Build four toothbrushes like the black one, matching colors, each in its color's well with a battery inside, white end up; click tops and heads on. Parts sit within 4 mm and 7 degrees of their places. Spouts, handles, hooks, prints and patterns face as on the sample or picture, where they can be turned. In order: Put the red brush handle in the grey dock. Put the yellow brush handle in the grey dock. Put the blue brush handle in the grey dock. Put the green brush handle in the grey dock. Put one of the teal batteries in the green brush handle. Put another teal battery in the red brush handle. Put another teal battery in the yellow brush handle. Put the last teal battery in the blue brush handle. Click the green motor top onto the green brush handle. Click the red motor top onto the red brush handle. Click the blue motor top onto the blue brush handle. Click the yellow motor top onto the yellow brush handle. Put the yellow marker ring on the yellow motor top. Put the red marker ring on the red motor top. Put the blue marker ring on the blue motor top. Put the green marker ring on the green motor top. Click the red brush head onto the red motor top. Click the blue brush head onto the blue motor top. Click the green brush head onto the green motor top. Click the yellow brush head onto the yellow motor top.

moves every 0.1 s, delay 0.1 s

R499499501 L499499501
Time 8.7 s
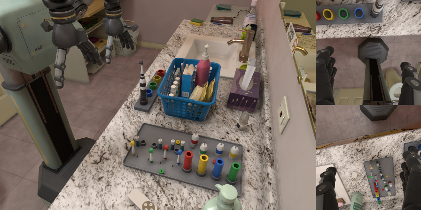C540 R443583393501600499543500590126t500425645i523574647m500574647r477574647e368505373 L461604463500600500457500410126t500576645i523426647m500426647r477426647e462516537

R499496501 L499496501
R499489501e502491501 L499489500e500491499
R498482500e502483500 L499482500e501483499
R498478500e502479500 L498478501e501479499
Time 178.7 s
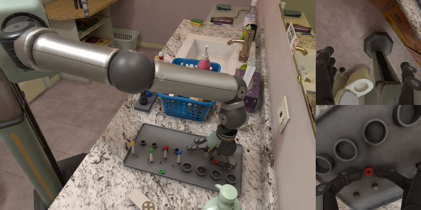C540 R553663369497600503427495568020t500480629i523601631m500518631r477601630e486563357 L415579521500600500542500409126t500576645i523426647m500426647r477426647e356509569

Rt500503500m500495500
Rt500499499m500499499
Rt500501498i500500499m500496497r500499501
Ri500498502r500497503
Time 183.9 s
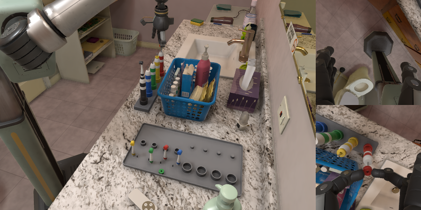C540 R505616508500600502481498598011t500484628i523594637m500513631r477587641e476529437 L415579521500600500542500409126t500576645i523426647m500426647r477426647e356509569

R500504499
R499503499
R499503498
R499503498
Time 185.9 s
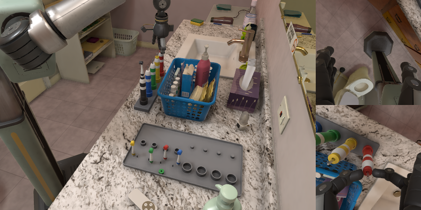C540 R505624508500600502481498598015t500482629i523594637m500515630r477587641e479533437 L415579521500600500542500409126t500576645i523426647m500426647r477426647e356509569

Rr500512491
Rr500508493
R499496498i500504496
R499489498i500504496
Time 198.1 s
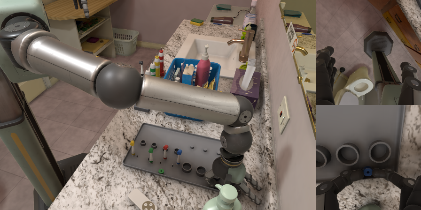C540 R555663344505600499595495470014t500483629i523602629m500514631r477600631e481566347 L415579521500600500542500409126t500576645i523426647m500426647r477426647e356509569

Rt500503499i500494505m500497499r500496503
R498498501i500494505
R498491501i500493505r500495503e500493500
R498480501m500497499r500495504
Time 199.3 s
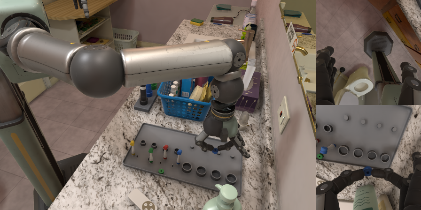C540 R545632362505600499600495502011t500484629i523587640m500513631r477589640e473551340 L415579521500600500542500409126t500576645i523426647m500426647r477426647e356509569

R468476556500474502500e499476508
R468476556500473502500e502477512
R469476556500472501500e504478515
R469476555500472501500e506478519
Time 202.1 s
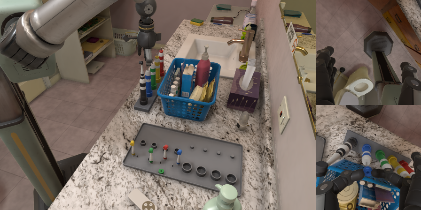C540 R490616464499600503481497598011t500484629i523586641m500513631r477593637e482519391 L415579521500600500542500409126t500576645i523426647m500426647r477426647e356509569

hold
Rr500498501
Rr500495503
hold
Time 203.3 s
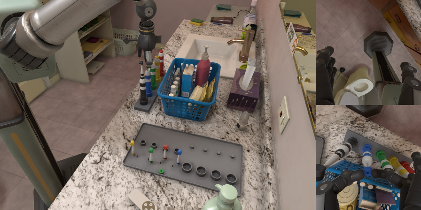C540 R490618463499600503481497598012t500484628i523586641m500513630r477587640e483520390 L415579521500600500542500409126t500576645i523426647m500426647r477426647e356509569

hold
R500501498
R499498498
R498497499
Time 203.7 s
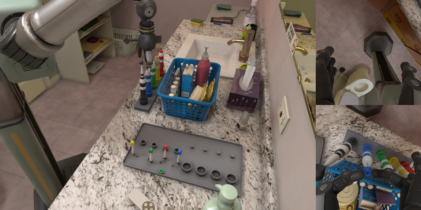C540 R490618463499600503481497598012t500484628i523586641m500513630r477587640e483520391 L415579521500600500542500409126t500576645i523426647m500426647r477426647e356509569

R498497499
hold
hold
hold
R499500499
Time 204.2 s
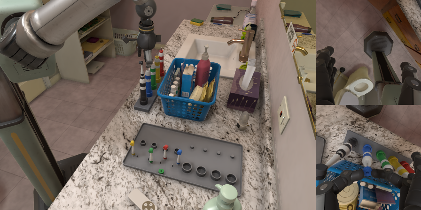C540 R490617463499600503481497598011t500483629i523586641m500512630r477587640e482520390 L415579521500600500542500409126t500576645i523426647m500426647r477426647e356509569

R499502499
R499504499
R499503499
R499502499
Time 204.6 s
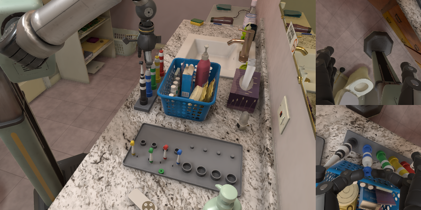C540 R490619463499600503481497598011t500483629i523586641m500512630r477587640e483520390 L415579521500600500542500409126t500576645i523426647m500426647r477426647e356509569

hold
hold
hold
R499504499
R499509499
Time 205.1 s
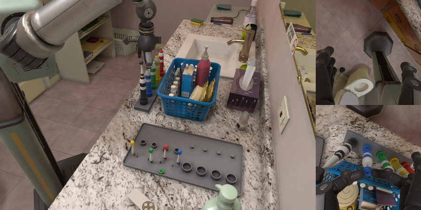C540 R490619463499600503481497598011t500483629i523586641m500512630r477587640e483521390 L415579521500600500542500409126t500576645i523426647m500426647r477426647e356509569

R499511499
R500510499t500502499m500497499
R499506499t500501500m500499500
R499503499t500499500m500501500
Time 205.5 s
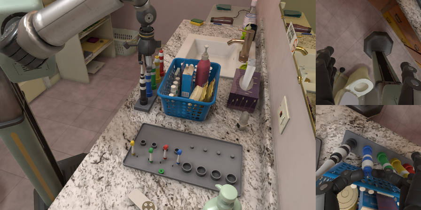C540 R490624463499600503481497598011t500483629i523586641m500512630r477587640e484523391 L415579521500600500542500409126t500576645i523426647m500426647r477426647e356509569

hold
Rt500498500m500501500
Rt500498500m500502500
Rt500496500i500508495m500506500r500507495
Ri500511493r500511492
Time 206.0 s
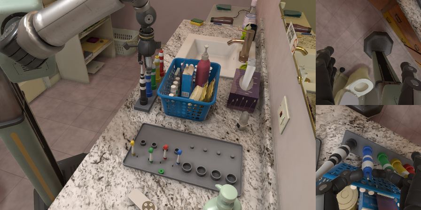C540 R490624463499600503481497598014t500482629i523586641m500514630r477587640e485523391 L415579521500600500542500409126t500576645i523426647m500426647r477426647e356509569

Ri500512491r500511492
R499498499i500509493r500508494
R499497499i500506495r500505496
R499493500r500504497e497495501
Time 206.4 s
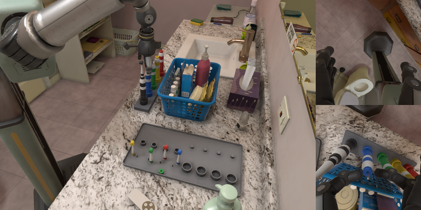C540 R490624463499600503481497598022t500479629i523599632m500519630r477598632e485523391 L415579521500600500542500409126t500576645i523426647m500426647r477426647e356509569

R499489500e495492500
R499482499i500501499
R499476499
R499478499
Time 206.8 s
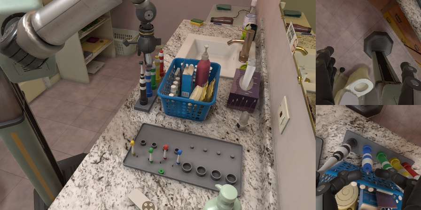C540 R490620463499600503481497598023t500479629i523602630m500519630r477603629e483520391 L415579521500600500542500409126t500576645i523426647m500426647r477426647e356509569

R499484499
R499492499
hold
hold
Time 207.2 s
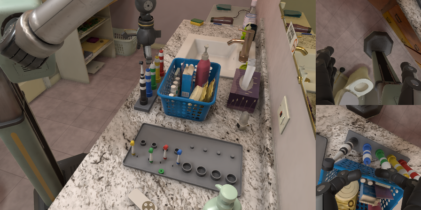C540 R490613463499600503481497598023t500478629i523602629m500519630r477603629e481517389 L415579521500600500542500409126t500576645i523426647m500426647r477426647e356509569

B500501499
B502504492
B506510479
B511518464
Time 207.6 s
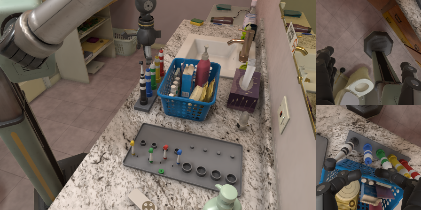C540 R490613462499600503483497598023t500478629i523602629m500519630r477603629e480517389 L416579521501600500541500409126t500576645i523426647m500426647r477426647e357509570

B515525451
B519530440
B522533432
B523534428
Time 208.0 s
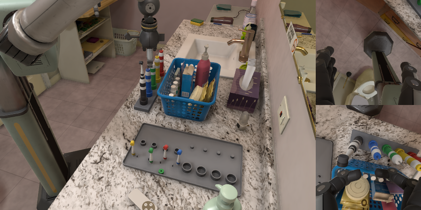C540 R494613456500600503498497600023t500478629i523602629m500519630r477603629e473518386 L430579526500600500526500403126t500576645i523426647m500426647r477426647e377509582

B522534429
B521533432
B520530437
B517525446
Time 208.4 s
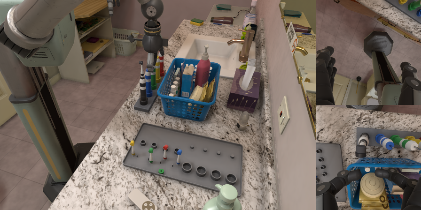C540 R497613446500600503519497598023t500478629i523602629m500519630r477603629e462518382 L449579529500600500505500400126t500576645i523426647m500426647r477426647e409509594

B512519459
B508513473
B503506489
hold
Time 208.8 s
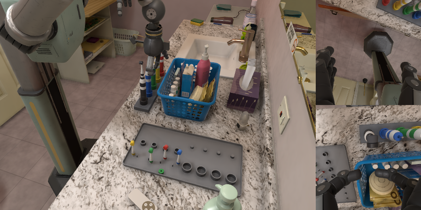C540 R498613441501600503530497595023t500478629i523602629m500519630r477603629e455518380 L460579528500600500494500400126t500576645i523426647m500426647r477426647e430509598

hold
hold
hold
R501500500
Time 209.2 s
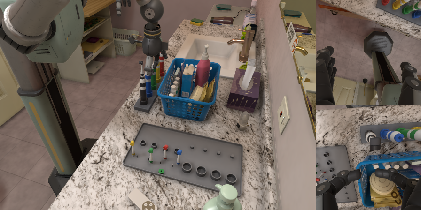C540 R497613441501600503530497595023t500478629i523602629m500519630r477603629e455517381 L459579528501600500494500400126t500576645i523426647m500426647r477426647e430509598

hold
hold
hold
hold
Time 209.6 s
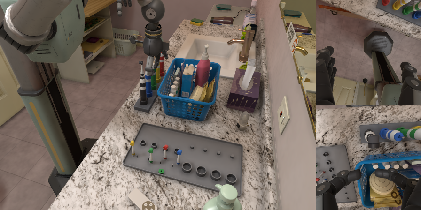C540 R498613441501600503530497595023t500478629i523602629m500519630r477603629e455517381 L459579528500600500494500400126t500576645i523426647m500426647r477426647e430509598

R499492496
R500487491500501500500
R501492479500505500500
R502502466500510500500
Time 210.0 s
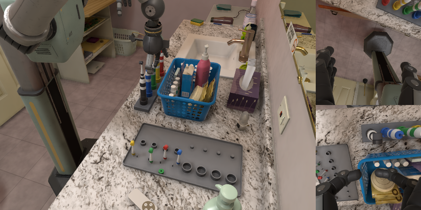C540 R498609438501600503531497595023t500478629i523602629m500519630r477603629e453517380 L459579528500600500494500400126t500576645i523426647m500426647r477426647e430509598

R503509451500517500500e486511472
R504514442499523499500e483514468
R504516438499528499500e481518467
R503516437499531499500e481520469
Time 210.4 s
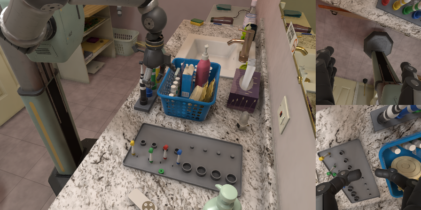C540 R500614417502600502557497582023t500478629i523602629m500519630r477603629e447521368 L459579528500600500494500400126t500576645i523426647m500426647r477426647e430509598

R504515438499533499500e481520472
R504516438499535499500e483520475
R504516439500535499500e484520478
R504516440500535499500e485518482
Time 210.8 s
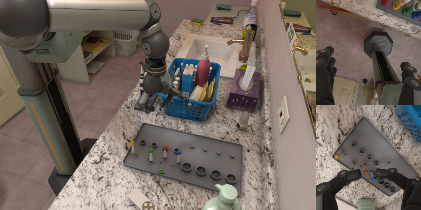C540 R502621389503600501590497544023t500478629i523602629m500519630r477603629e438530355 L459579528500600500494500400126t500576645i523426647m500426647r477426647e430509598

R504521442500533498500e488519485
R504526448499530498500e492522487
R503535460499527499500e498528489
R501544472500524499500e503534491
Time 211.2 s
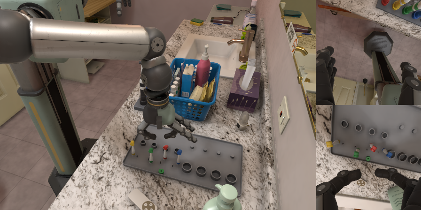C540 R505634363505600499600495493023t500478629i523602629m500519630r477603629e432542346 L459579528500600500494500400126t500576645i523426647m500426647r477426647e430509598

R500548485500520498500e504534493
R500547494499516498500e506532496
R499536499499509499500
R498524502500503499500
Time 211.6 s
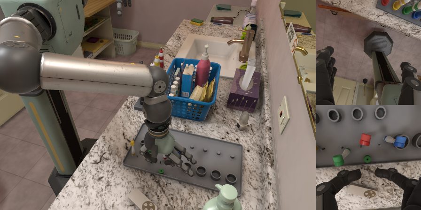C540 R505652358506600498595494470023t500478629i523602629m500519630r477603629e433553344 L459579528500600500494500400126t500576645i523426647m500426647r477426647e430509598

R499510502
hold
hold
hold
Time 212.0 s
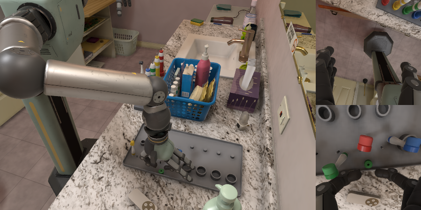C540 R505657359507600498595493469023t500478629i523602629m500519630r477603629e434556344 L459579528500600500494500400126t500576645i523426647m500426647r477426647e430509598

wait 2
R499499502
hold
R500498502
hold
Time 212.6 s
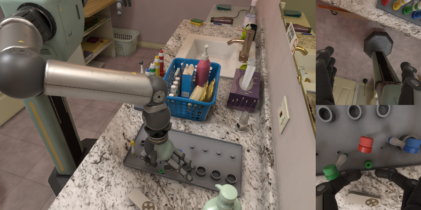C540 R505656359507600498595493469023t500478629i523602629m500519630r477603629e434556344 L459579528500600500494500400126t500576645i523426647m500426647r477426647e430509598

R499499501
hold
R499502501
R500508500e504510501
R500513500e504511501
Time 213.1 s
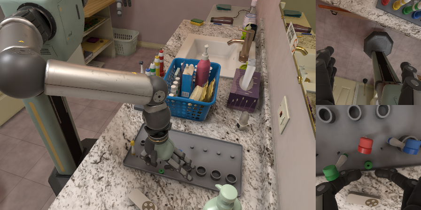C540 R505657359507600498595493469023t500478629i523602629m500519630r477603629e434556344 L459579528500600500494500400126t500576645i523426647m500426647r477426647e430509598

R498514500e505509502
R499509501t500504500m500497500
R499505501t500505500m500495500
Rt500505500
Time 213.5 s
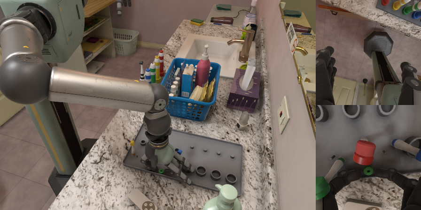C540 R505662359506600498595493469022t500479629i523602629m500519630r477603629e435560344 L459579528500600500494500400126t500576645i523426647m500426647r477426647e430509598

Rt500504500m500495500
Rt500503500m500495500
Rt500499499m500498499
Rt500500498i500497503m500497497r500496503
